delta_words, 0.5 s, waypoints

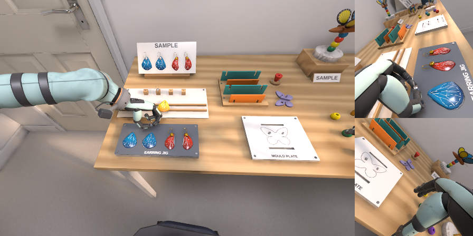R 410 334 138, 0 100 0, 15 0 99, 81, tips 13 -10 103, 18 89 104, 3 90 105. L -98 400 258, 18 92 -36, -87 -2 -48, 2, tips 15 -27 90, 15 -47 92, 6 -37 57. Base. Head 9 38. Camera 426, -3 81 59, 100 4 0

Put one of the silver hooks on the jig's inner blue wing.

R right 0 tipaway 0 L right 2 near 3 tipnear 19 cw 4 tipright 10 close 2t500498499i501502499m500500500 B500500500 E500500
